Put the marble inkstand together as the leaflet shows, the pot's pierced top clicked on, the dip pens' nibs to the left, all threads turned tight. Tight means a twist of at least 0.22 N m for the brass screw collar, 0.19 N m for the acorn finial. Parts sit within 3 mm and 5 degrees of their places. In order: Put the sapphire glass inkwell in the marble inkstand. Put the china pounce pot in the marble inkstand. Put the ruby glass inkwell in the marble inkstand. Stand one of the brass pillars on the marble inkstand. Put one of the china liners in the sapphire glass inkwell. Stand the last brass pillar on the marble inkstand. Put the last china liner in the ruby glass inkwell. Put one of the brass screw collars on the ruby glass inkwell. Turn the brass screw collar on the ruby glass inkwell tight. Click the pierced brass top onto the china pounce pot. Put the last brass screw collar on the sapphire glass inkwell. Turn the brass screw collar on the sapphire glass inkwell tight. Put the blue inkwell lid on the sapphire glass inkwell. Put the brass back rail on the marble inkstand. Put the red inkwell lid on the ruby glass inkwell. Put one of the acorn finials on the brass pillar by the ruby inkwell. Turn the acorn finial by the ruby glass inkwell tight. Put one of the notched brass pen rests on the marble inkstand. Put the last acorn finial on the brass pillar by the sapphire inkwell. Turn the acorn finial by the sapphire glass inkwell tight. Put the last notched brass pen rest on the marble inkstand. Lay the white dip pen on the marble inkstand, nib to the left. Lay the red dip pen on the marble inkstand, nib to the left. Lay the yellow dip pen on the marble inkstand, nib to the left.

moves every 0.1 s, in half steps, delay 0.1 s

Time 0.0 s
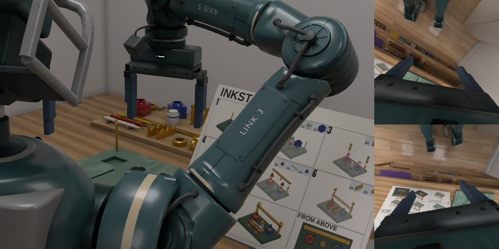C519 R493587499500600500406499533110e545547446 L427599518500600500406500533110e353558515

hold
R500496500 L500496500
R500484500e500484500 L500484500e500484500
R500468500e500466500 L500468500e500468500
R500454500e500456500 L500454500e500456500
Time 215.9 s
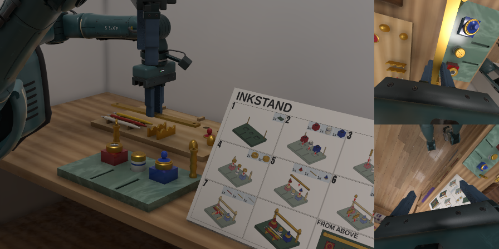C519 R485560502500600501482499598110e465519431 L483624615501600499438500422020e418575651

L500518478
L499510491
hold
hold
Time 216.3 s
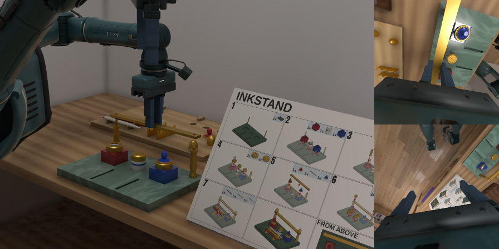C519 R485560502500600501482499598110e465519431 L483627610501600499438500422020e419576651

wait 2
L501500502
L501504502
L500506500503500501500
L500508500
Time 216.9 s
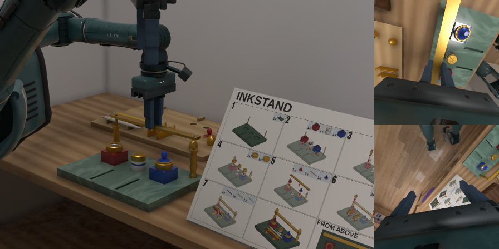C519 R485560502500600501482500598110e465519431 L484628611501600499438500422020e419576651

L500508500
L500508500
L500508500
L500510500
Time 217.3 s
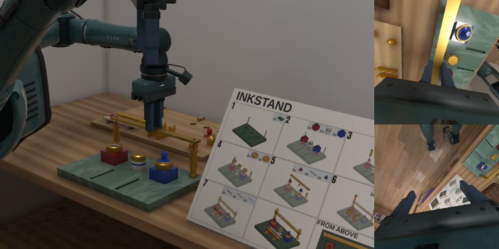C519 R485560502500600501482499598110e465519431 L484630610501600500438500422020e420577651

L498510501
L498510501
L500510500
L501510502
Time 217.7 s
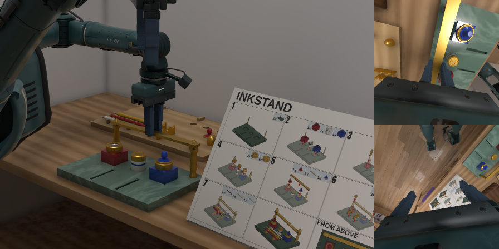C519 R485560502500600501482499598110e465519431 L484633610501600500437500422020e419577651

L501508502
L500506500
L498506501502500499500
hold
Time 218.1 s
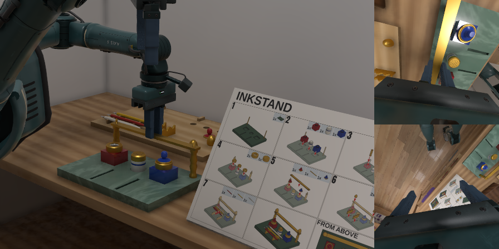C519 R485560502500600501482499598110e465519431 L484634610500600501438501422020e420578650

hold
L500498500500500500500
hold
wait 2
L500500500500500500513
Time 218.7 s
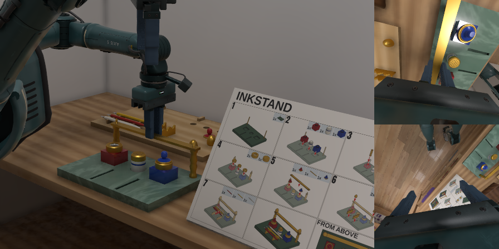C519 R485560502500600501482499598110e465519431 L484634610500600501438501422020e420578650

hold
hold
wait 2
L500498500
L501492502
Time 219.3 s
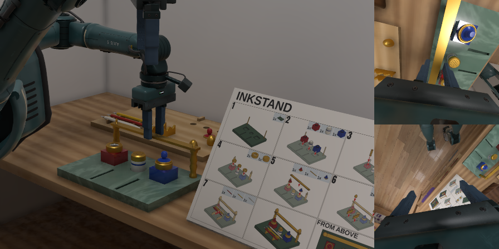C519 R485560502500600501482499598110e465519431 L484634610500600501438501422033e420578650

L507480510499498498500
L513472523498494497496
L530480547496488491500
L548494571494482487500
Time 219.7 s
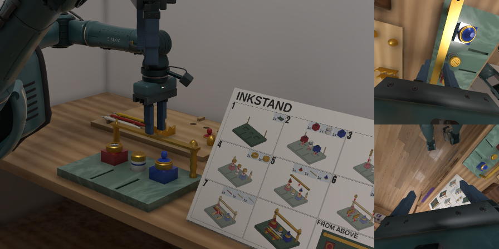C519 R485560502500600501482499598110e465519431 L486630614502600500440501420029e418577651

L562510591492476484500
L569522605490472482500
L574530612491470480500
L574530612491472480500
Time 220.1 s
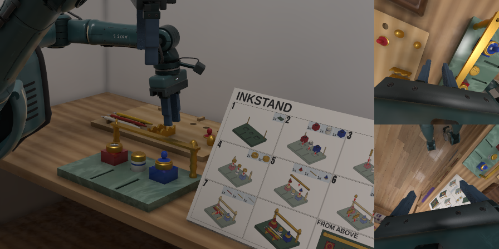C519 R485560502500600501482499598110e465519431 L499632633514599494455501411029e417578651

L575530614491470480500
L575530614493470478500
L568532599494474480500
L557532584493478483500
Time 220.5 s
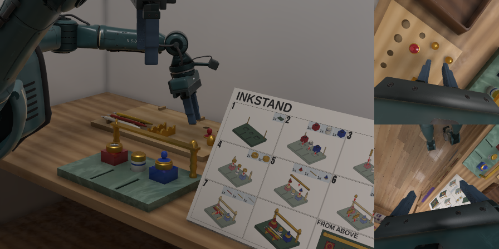C519 R485560502500600501482499598110e465519431 L514638656529595492475500403029e424582649

L542530561497484488500
L524524535500490493500
L512514514
hold
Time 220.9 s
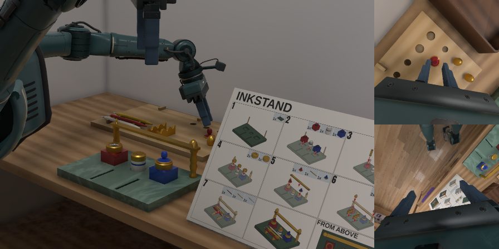C519 R485560502500600501482499598110e465519431 L521644667537593493485499401029e430585647

hold
hold
hold
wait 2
L503500501499500498500
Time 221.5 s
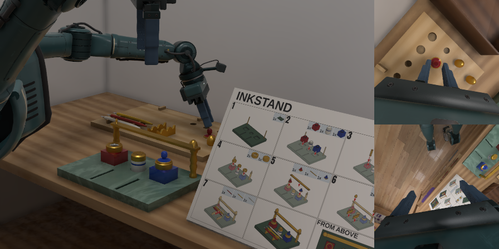C519 R485560502500600501482499598110e465519431 L521644667537593493485499401029e430585647

hold
hold
hold
L500508500
L502516499498500501500
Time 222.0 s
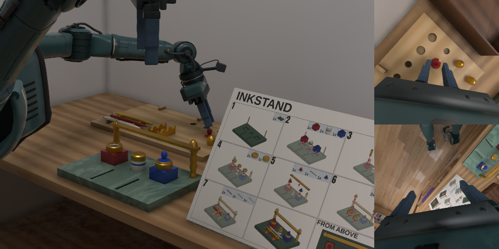C519 R485560502500600501482499598110e465519431 L522644667538592493485499401029e430585646

L502526499
L501528497
L499522498
L500512500
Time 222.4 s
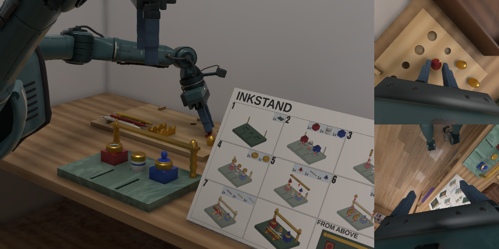C519 R485560502500600501482499598110e465519431 L522649667537592492485498401029e431587646

hold
L500502500
L500500500500500500472
hold
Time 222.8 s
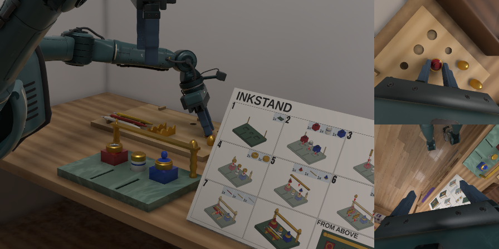C519 R485560502500600501482499598110e465519431 L522650667538592492485498401029e431588646

hold
hold
hold
hold
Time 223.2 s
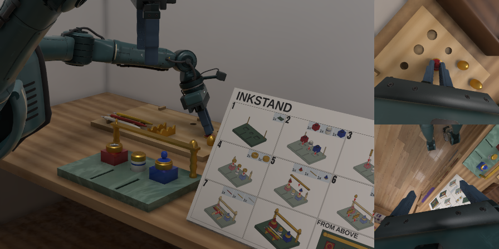C519 R485560502500600501482499598110e465519431 L522650667538592492485498401013e431588646

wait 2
L500496500
L500486500
L500468500e496480505
L500446500
L500420500500502500500
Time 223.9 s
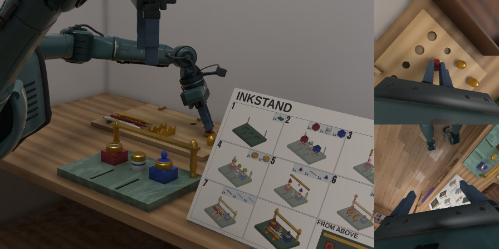C519 R485560502500600501482499598110e465519431 L522644667538592492485498401013e430584646

L497404495501504502500
L484406484501514502500
L470424470500528500500
L450454454498544501500
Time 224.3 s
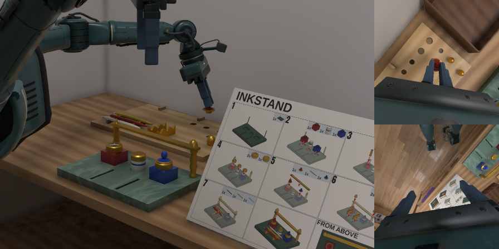C519 R485560502500600501482499598110e465519431 L518626664536593489475499403013e426578649

L435480440498556501500
L426492430498564501500
L422498428498568501500
L420502429498568501500
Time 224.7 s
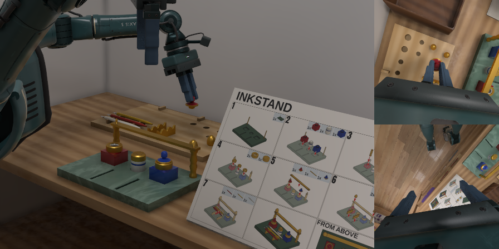C519 R485560502500600501482499598110e465519431 L504622650529593475437499423013e414578652

L420502429498568501500
L421500430498568501500
L418502430498568501500
L416502429498570501500
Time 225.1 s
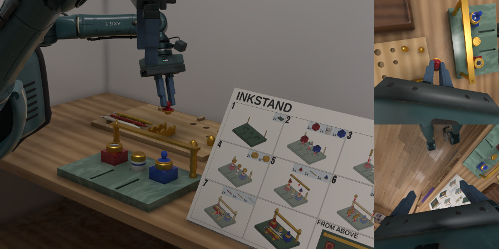C519 R485560502500600501482499598110e465519431 L488623636514593465408499461013e405577653

L417500431498568501500
L419500431498568501500
L419502431498568501500
L424508438498564501500
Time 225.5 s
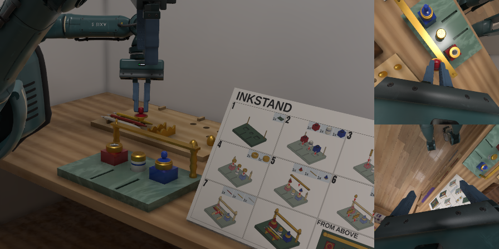C519 R485560502500600501482499598110e465519431 L471623622496593463400500509013e398576653

L433516449498556501500
L450532459498542501500
L469542475500526500500
L485542489
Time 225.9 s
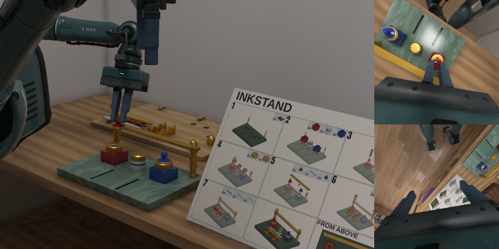C519 R485560502500600501482499598110e465519431 L460629613485593466408499539013e396576653

L495530496
L500518500
hold
hold
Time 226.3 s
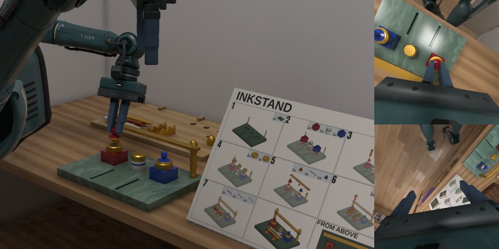C519 R485560502500600501482499598110e465519431 L459633613485593466408500540013e396577653

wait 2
L500500500
L500504500
L499506498499500498500
L499508498
L498510501
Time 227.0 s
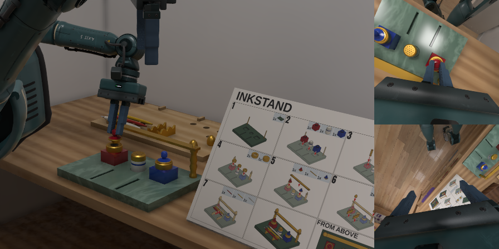C519 R485560502500600501482499598110e465519431 L459634613485593466408501540013e395577653

L498510501
L500510500
L500510500
L500510500
